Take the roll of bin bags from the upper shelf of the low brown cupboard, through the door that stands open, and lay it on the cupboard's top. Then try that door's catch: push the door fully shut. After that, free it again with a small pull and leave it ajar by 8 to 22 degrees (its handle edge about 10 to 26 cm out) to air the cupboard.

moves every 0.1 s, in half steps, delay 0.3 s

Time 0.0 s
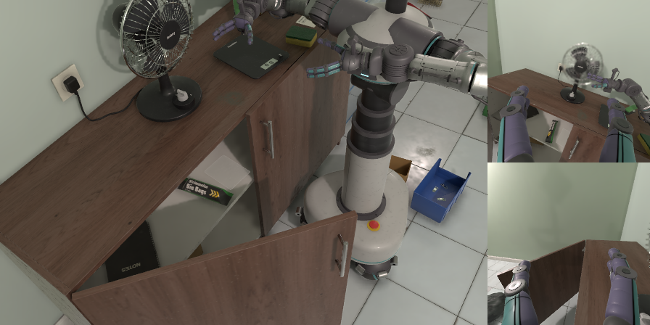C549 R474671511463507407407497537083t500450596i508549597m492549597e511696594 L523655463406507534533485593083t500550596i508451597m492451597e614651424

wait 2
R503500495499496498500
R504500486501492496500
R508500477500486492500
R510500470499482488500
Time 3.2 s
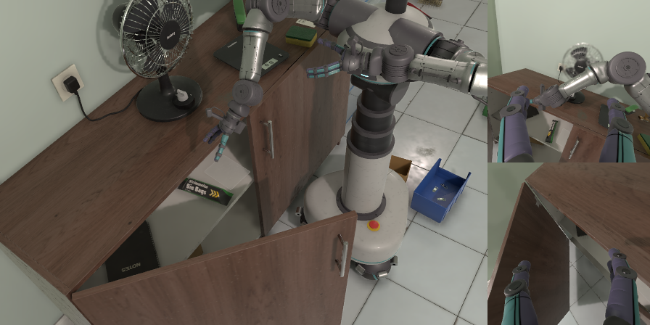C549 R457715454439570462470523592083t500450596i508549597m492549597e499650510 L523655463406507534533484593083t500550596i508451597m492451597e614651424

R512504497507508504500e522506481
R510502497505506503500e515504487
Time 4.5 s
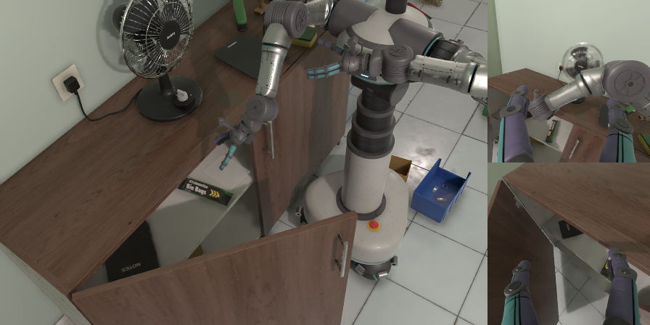C549 R461719453430569482483508598083t500450596i508549597m492549597e509653500 L523656463406507534533484593083t500550596i508451597m492451597e614652424

R500548500e499546498 L500550500e499550496
R500544500e500544500 L500544500e499544498
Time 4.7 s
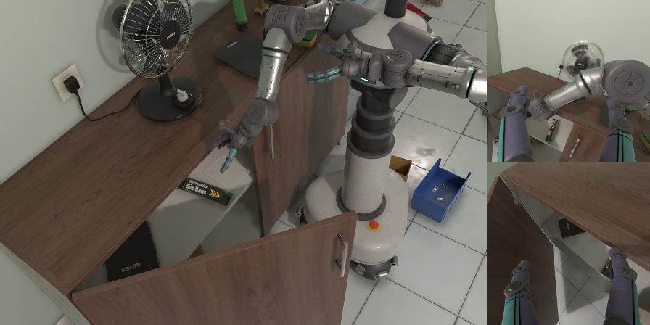C549 R461722453430569482482508598083t500450596i508549597m492549597e509657500 L523660463406507534533485593083t500550596i508451597m492451597e614656424

R500540500e500540500 L501540502e500540500
R500538500e500540500 L501540502e500540500
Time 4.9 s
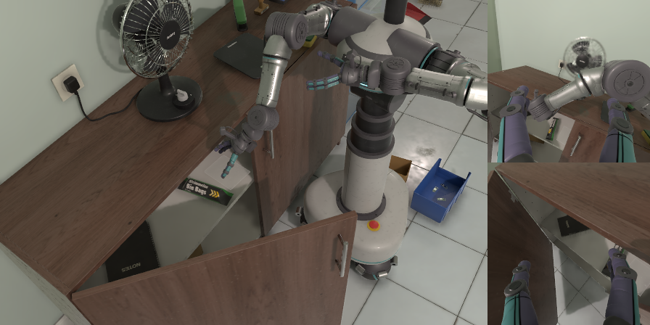C549 R461728453430569482482508598083t500450596i508549597m492549597e509662499 L523665463406507534533484593083t500550596i508451597m492451597e613661424

R500540500e500540500 L500540500e500542500
R501538502e500540500 L500538500e501540502
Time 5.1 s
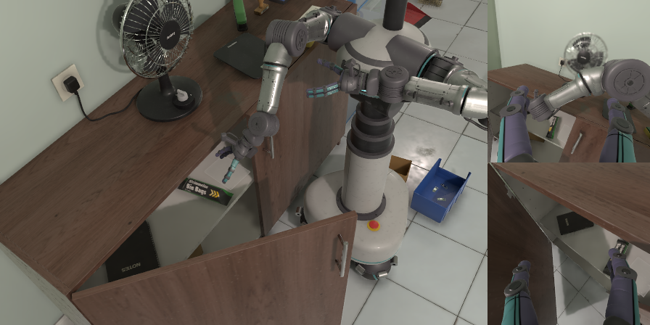C549 R461733453430569482482508598083t500450596i508549597m492549597e509667499 L523670463406507534533484593083t500550596i508451597m492451597e613666423

R501540502e501540502 L500540500e501540502
R500542500e500542500 L500542500e500542500
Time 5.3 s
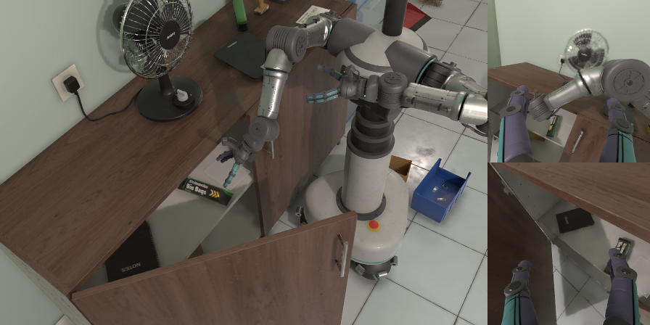C549 R461737453430569482483508598083t500450596i508549597m492549597e509671499 L523675463406507534533485593083t500550596i508451597m492451597e613671423

R500540500e500540500 L500540500e500540500
R500540500e500540500 L501540502e500540500
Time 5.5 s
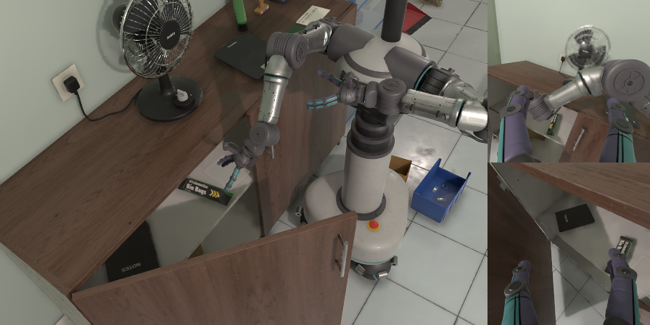C549 R461742453430569482482508598083t500450596i508549597m492549597e509676499 L523679463406507534533484593083t500550596i508451597m492451597e613675423

R500540500e500542500 L501540502e500542500
R500540500e500542500 L500540500e500542500
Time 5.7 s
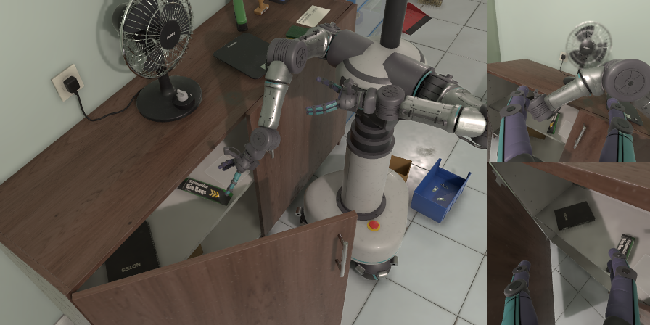C549 R461746453430569482483508598083t500450596i508549597m492549597e509680499 L523684463406507534533484593083t500550596i508451597m492451597e613680423

R500542500e500542500 L500542500e500542500
R501540502e500540500 L500540500e500540500
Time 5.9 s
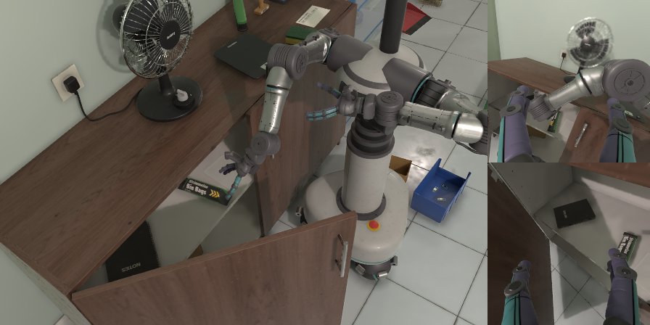C549 R461751453430569482482508598083t500450596i508549597m492549597e509685499 L523688463406507534533485593083t500550596i508451597m492451597e613684423

R500538500e500540500 L500540500e500540500
R500538500e500540500 L500540500e500540500
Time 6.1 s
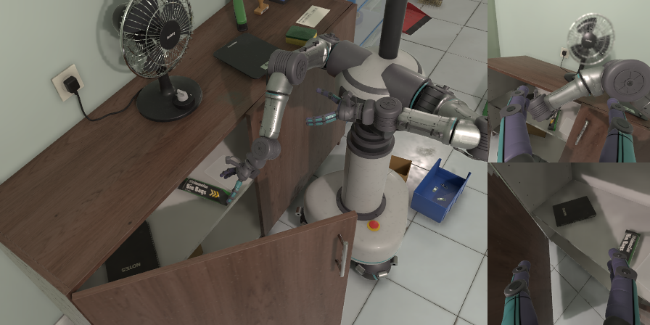C549 R461755453430569482482508598083t500450596i508549597m492549597e509689499 L523693463406507534533484593083t500550596i508451597m492451597e613689423

R500540500e500540500 L500540500e500540500
R500538500e500538500 L501536502e501538502
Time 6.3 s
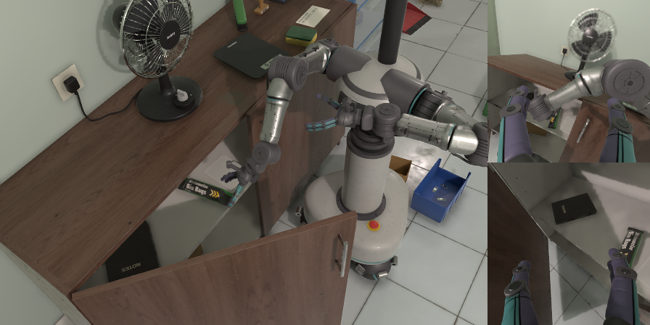C549 R461760453430569482482508598083t500450596i508549597m492549597e509694499 L523697463406507534533484593083t500550596i508451597m492451597e613693423

R500532500e499534502 L502530501e503532503
R501522502e499526504 L500522500e504524505
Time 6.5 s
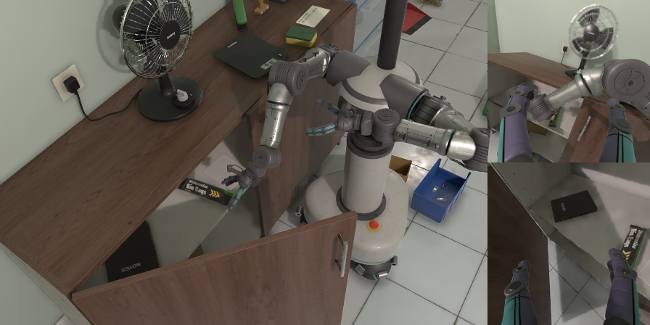C549 R461764453430569482482508598083t500450596i508549597m492549597e509698499 L523702463406507534533485593083t500550596i508451597m492451597e613698423

R502510501e503512503 L500512500
R502502499
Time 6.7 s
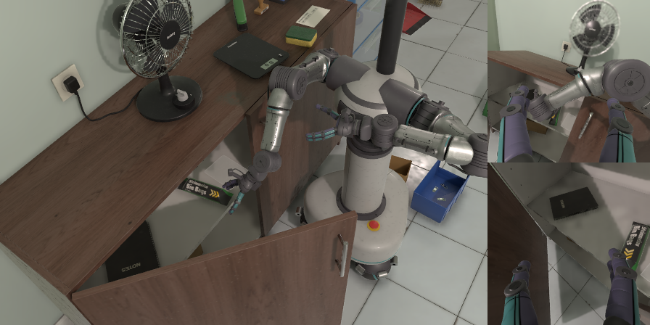C549 R461768453430569482482508598083t500450596i508549597m492549597e509703499 L523706463406507534533484593083t500550596i508451597m492451597e613702423

hold
L500500500
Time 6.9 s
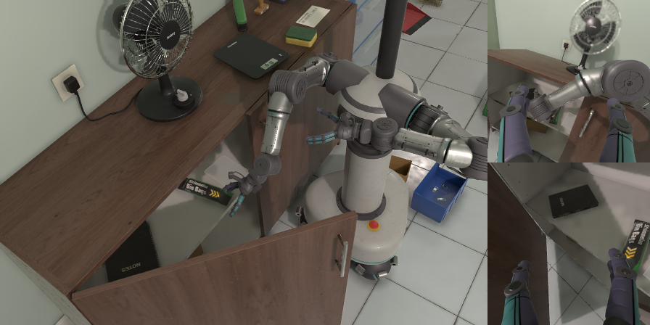C549 R461771453430569482482508598083t500450596i508549597m492549597e509706500 L523708463406507534533485593083t500550596i508451597m492451597e614705424

hold
hold
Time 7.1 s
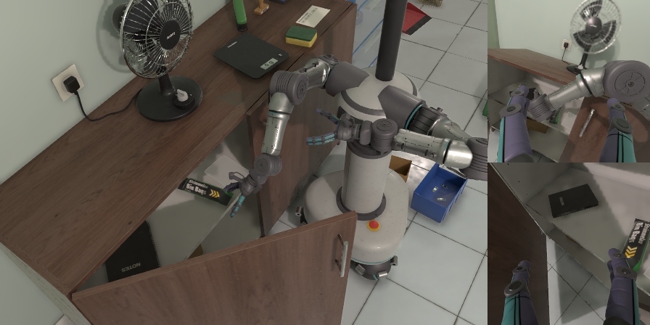C549 R461771453430569482483508598083t500450596i508549597m492549597e509706500 L523709463406507534533485593083t500550596i508451597m492451597e614705424

R497506505502502499500
R490520517503508497500
R480544539507516494500e495522491
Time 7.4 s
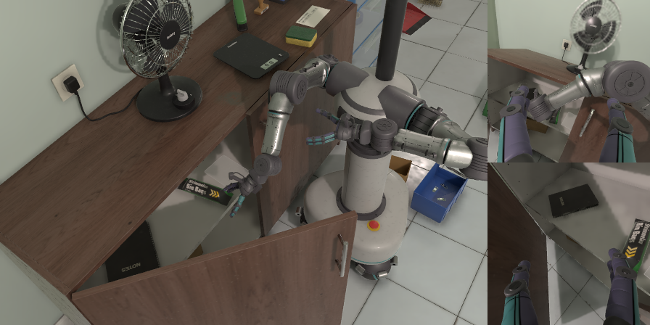C549 R461771453430569482483508598083t500450596i508549597m492549597e509706500 L523709463406507534533484593083t500550596i508451597m492451597e614705424

R468568563510526491500e497536484
R460582585512534492500e497550482
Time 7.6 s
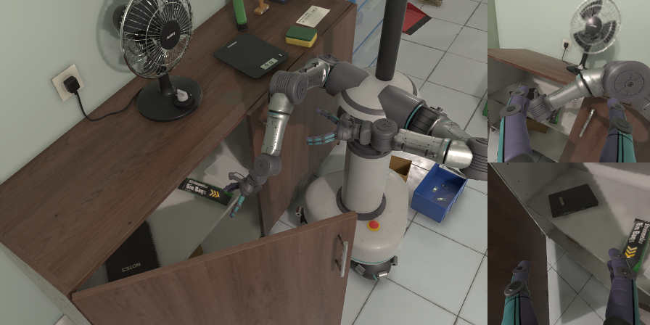C549 R461772453430569483483508598083t500450596i508549597m492549597e509706500 L523709463406507534533484593083t500550596i508451597m492451597e614705424

R457584596513538494500e495560483
R456576600510538499500e497564484
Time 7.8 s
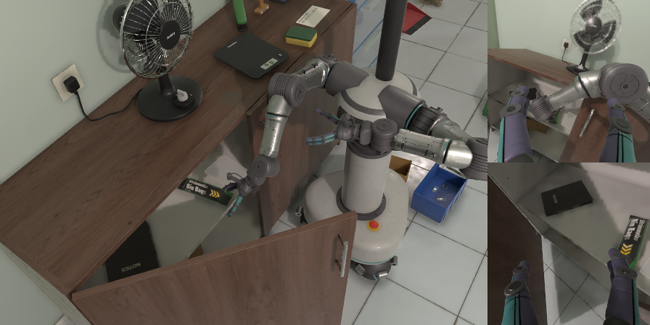C549 R459776457431571488489506599083t500450596i508549597m492549597e508708499 L523709463406507534533484593083t500550596i508451597m492451597e614705424

R458564593506536507500e502564487
R463548580503530510500e505562488
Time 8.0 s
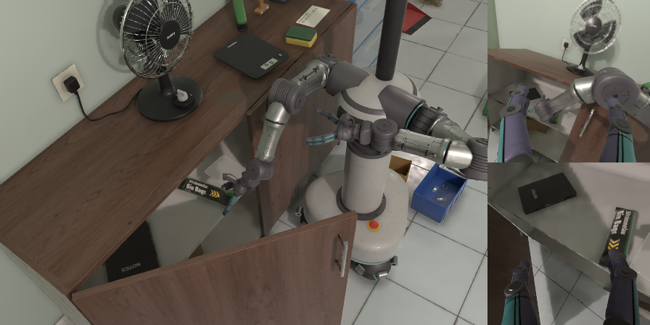C549 R455785466433574500501501600083t500450596i508549597m492549597e508714497 L523709463406507534533484593083t500550596i508451597m492451597e614705424

R468534561501524512500e504552493
R473522543500516513500e505544496 Le500502500
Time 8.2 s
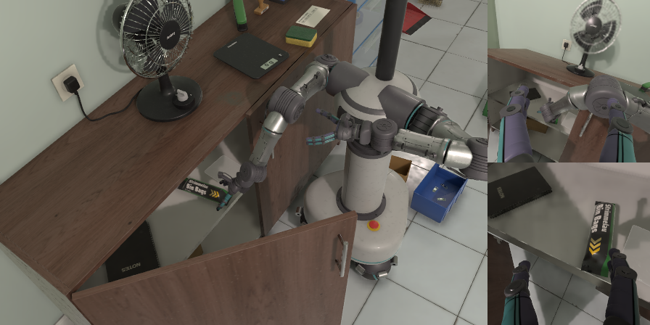C549 R450794477434574513516497599083t500450596i508549597m492549597e507721495 L523709463406507534533484593083t500550596i508451597m492451597e614705424

R481512526496510509500e509534495
R491504513497504505500e503516497
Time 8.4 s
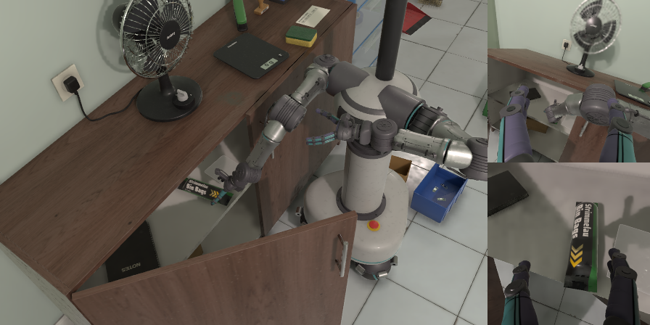C549 R446799487433572521527497596083t500450596i508549597m492549597e508727494 L523709463406507534533484593083t500550596i508451597m492451597e614705424

Re498502501
R499500502
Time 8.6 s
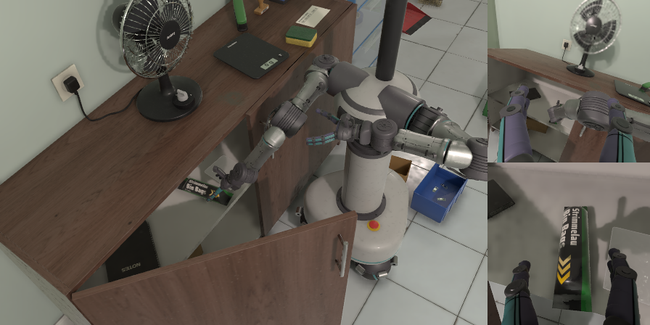C549 R443802492432568526534498594083t500450596i508549597m492549597e508732494 L523709463406507534533484593083t500550596i508451597m492451597e614705424

hold
hold
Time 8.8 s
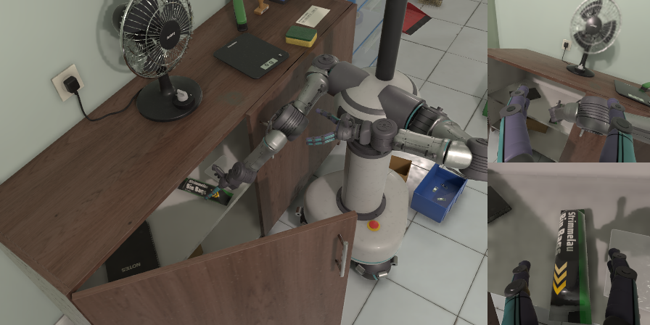C549 R442803493431567526535500594083t500450596i508549597m492549597e509734493 L523709463406507534533484593083t500550596i508451597m492451597e614705424

R502514499t500502500i500498500m500498500
R504528499t500505500i500495500m500495500
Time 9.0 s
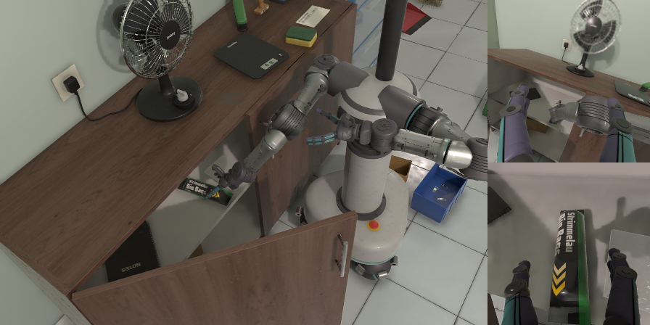C549 R441802493431567526535500594083t500450596i508549597m492549597e509734494 L523709463406507534533484593083t500550596i508451597m492451597e614705424

R504536499500498500500
R504538499t500504500i500496500m500496500e493530510
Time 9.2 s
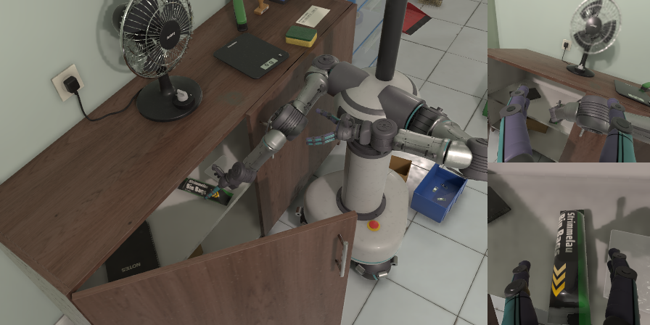C549 R441803493431567526535500594083t500450596i508549597m492549597e508734494 L523709463406507534533484593083t500550596i508451597m492451597e614705424

R502536499500498500500t500504500i500496500m500496500e487526514
R502532499500498500500t500504500i500496500m500496500e487524514
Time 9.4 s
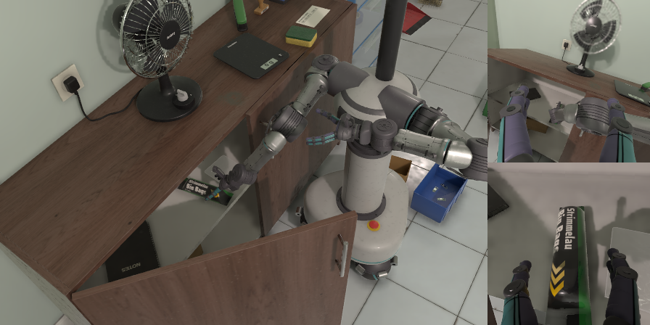C549 R442806493431567526535500594083t500452596i508547597m492547597e508737494 L523709463406507534533484593083t500550596i508451597m492451597e614705424

R502526499500498500500i500496500m500496500e493522510
R502520499t500503500i500496500m500496500e498520507
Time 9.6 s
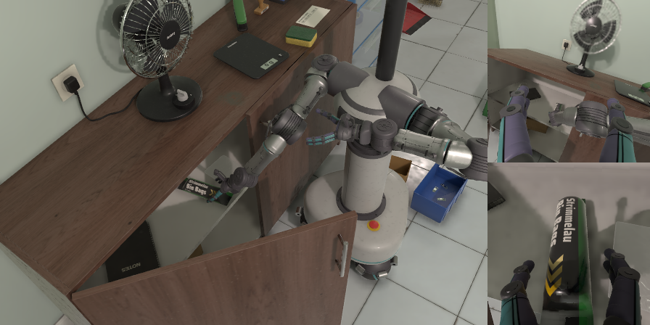C549 R442810493430567526535500594078t500455596i508544597m492544597e508740495 L523709463406507534533484593083t500550596i508451597m492451597e614705424

R502512499500498500500i500496500m500496500e499510504
Rt500503500i500496500m500496500
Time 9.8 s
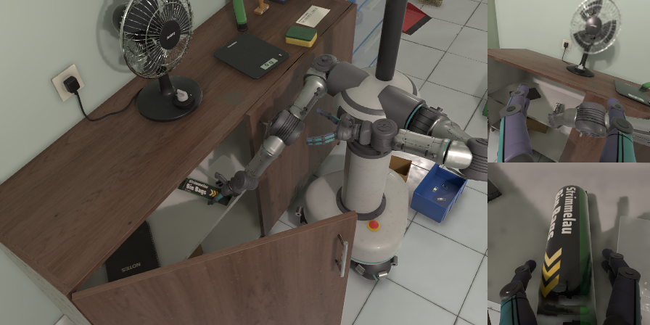C549 R442813493430567525534500594073t500458596i508541597m492541597e506743497 L523709463406507534533484593083t500550596i508451597m492451597e614705424

Rt500503500i500496500m500496500
Rt500503500i500496500m500496500
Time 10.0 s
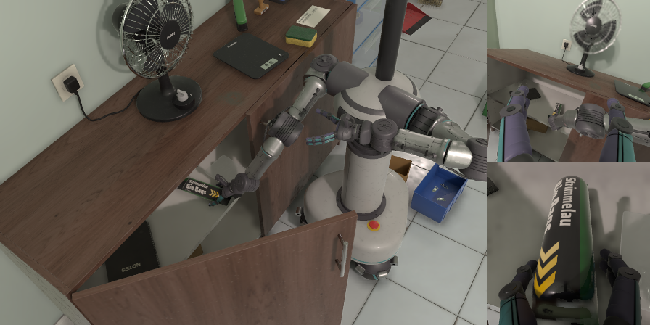C549 R443816493430567525533500594069t500459596i508539597m492539597e506745497 L523709463406507534533484593083t500550596i508451597m492451597e614705424

Rt500503500i500496500m500496500
Rt500503500i500496500m500496500
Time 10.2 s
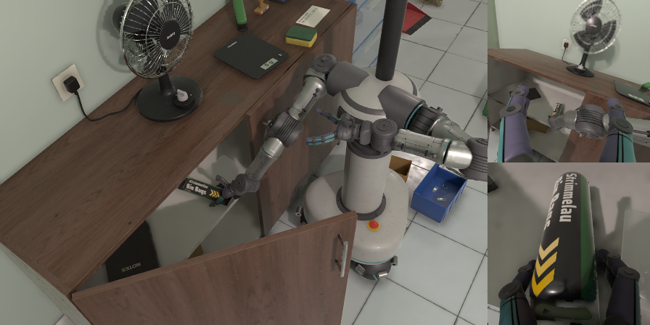C549 R443816493430567524533500594065t500461596i508537597m492537597e506745498 L523709463406507534533484593083t500550596i508451597m492451597e614705424

Rt500503500i500496500m500496500
Rt500503500i500496500m500496500
Rt500503500i500496500m500496500
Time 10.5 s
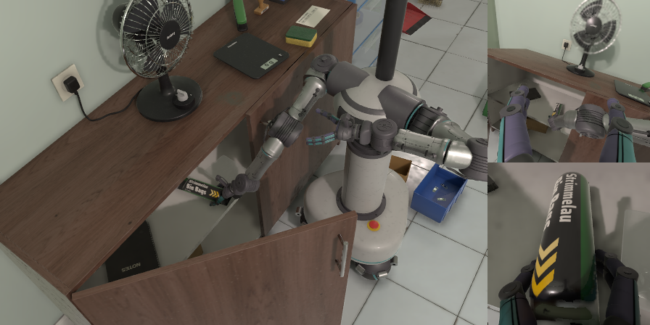C549 R443816493430567524533500594057t500464596i508533597m492533597e506745498 L523709463406507534533484593083t500550596i508451597m492451597e614705424

Rt500504500i500495500m500495500
Rt500504500m500495500
Rt500499500i500500499m500495500
Ri500501500m500495500
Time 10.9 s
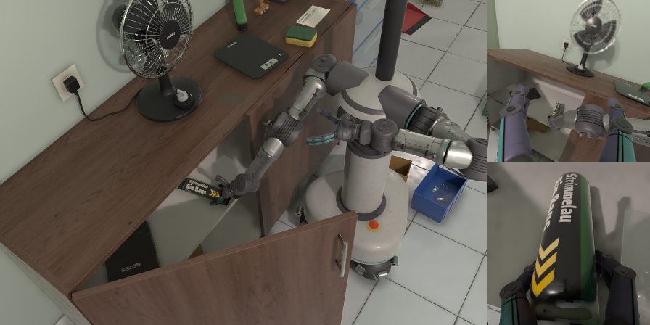C549 R443816493430567524533500594052t500466596i508530597m492530597e506745498 L523709463406507534533484593083t500550596i508451597m492451597e614705424

Rm500495500
Rm500495500
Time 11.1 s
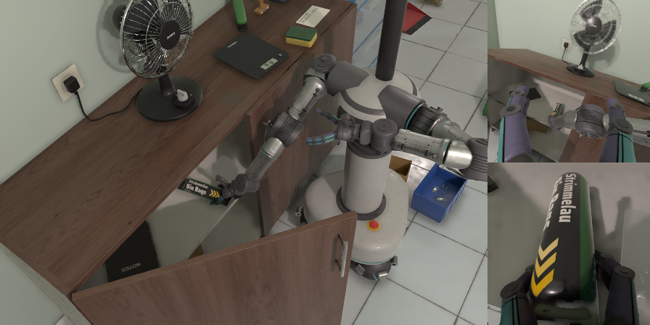C549 R443816493430567524533500594048t500468596i508529597m492527597e506745498 L523709463406507534533484593083t500550596i508451597m492451597e614705424

R500498500m500495500
R500490500m500494500
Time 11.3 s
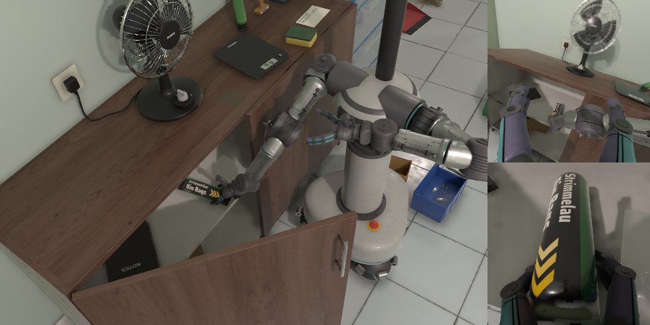C549 R443816493430567524533500594049t500467596i508529597m492524597e506745498 L523709463406507534533484593083t500550596i508451597m492451597e614705424

R500478500t500510499i500494499m500494498
R500464500t500525495i500483497m500484495
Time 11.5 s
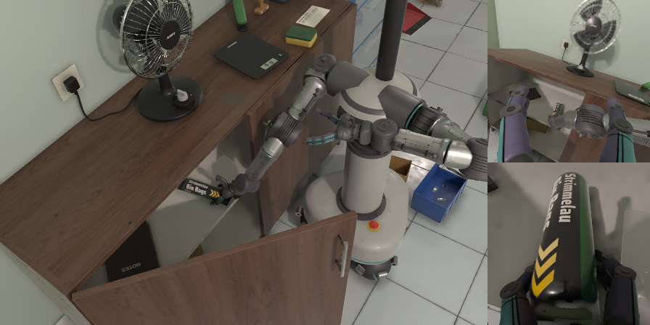C549 R443816493430567524533500594048t500466596i508530597m492522597e506745498 L523709463406507534533484593083t500550596i508451597m492451597e614705424

R500458500t500537487i500473493m500475489
R500454500t500535486i500472492m500472487e500456492
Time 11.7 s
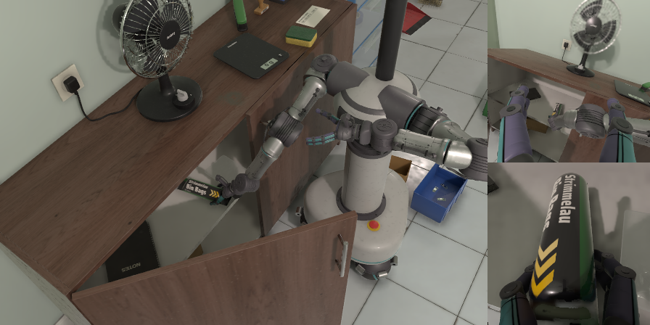C549 R443816493430567525533500594048t500466596i508530597m492521597e506745497 L523709463406507534533484593083t500550596i508451597m492451597e614705424

R500454500t500534485i500468489m500468484e499452496
R502470499t500531486i500468488e501472496
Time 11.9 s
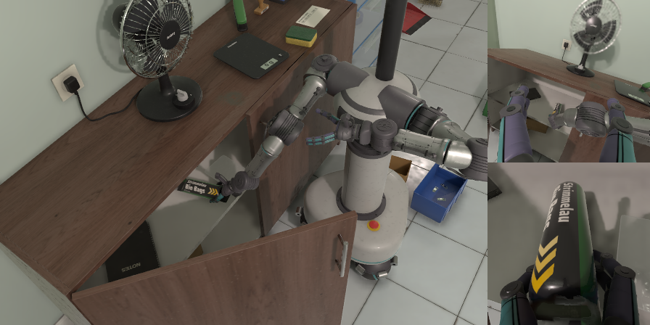C549 R443812493430567524533500594043t500470596i508528597m492520597e506741496 L523709463406507534533484593083t500550596i508451597m492451597e614705424

R502490499501500502500t500531487e500490500
R500496500
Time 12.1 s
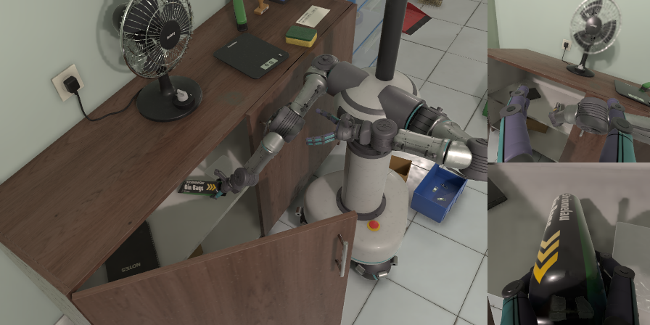C549 R443807493430567524533500594037t500475595i508527597m492520597e506736495 L523709463406507534533484593083t500550596i508451597m492451597e614705424

hold
R503498497 Lt500498500i500502500m500502500
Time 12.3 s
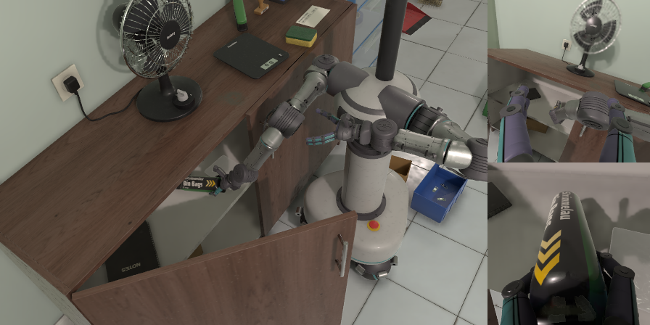C549 R443804493430567524533500594037t500475595i508527597m492519597e506733495 L523709463406507534533485593083t500550596i508451597m492451597e614705424

R511492482499494502500 Lt500495500i500505500m500505500
R521486465499484502500 Lt500492500i500509500m500509500
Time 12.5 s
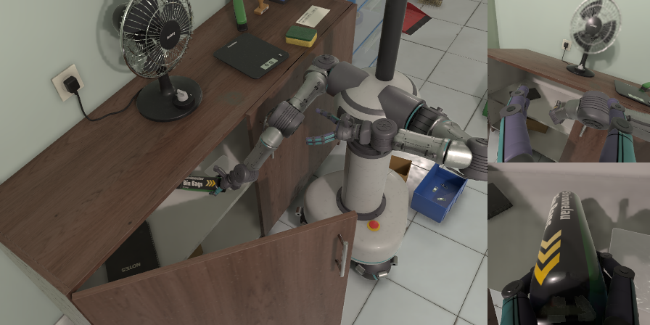C549 R443804493430567524533500595037t500475595i508527597m492519597e506732495 L523709463406507534533485593083t500550596i508451597m492451597e614705424

R532480447499476502500e527480484 Lt500490500i500510500m500510500
R539474434499472502500e529470485 Lt500489500i500511500m500511500
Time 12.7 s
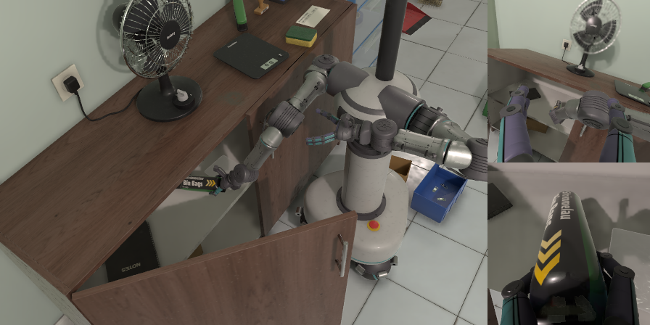C549 R443804493430567524533500595037t500475595i508527597m492519597e506732495 L523709463406507534533484593083t500550596i508451597m492451597e614705424

R545470425497468503500e531470485 Lt500491500i500511500m500511500
R549468419497466503500e524466491 L501500498t500493500i500511500m500511500
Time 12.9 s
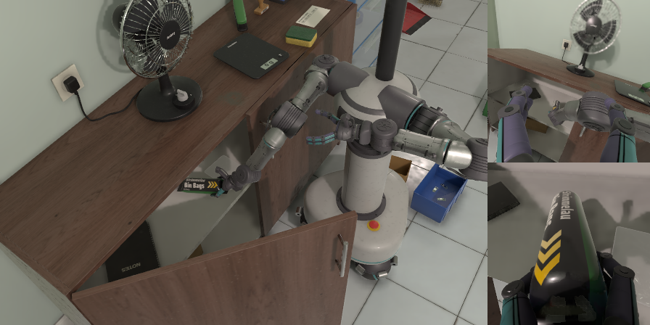C549 R445802489428567520527501596037t500475595i508527597m492519597e509731493 L523709463406507534533484593079t500546596i508456597m492456597e614705424

R551468416497464503500e516464497 L506502477499500498500t500495500i500504500m500504500
R549470417497464505500e510472499 L509506454497500497500t500495500i500504500m500504500
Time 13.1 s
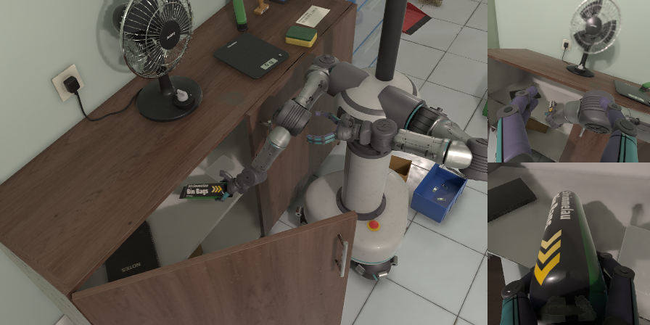C549 R449800482426566512517501598037t500475595i508527597m492519596e512728492 L523709463406507534533485593066t500539596i508462597m492462597e614705424

R549468417497464505500e508478500 L512508442497500497500t500494500i500503500m500503500
R549466417497464503500e503478503 L514510440496502495500t500501500i500505500m500505500
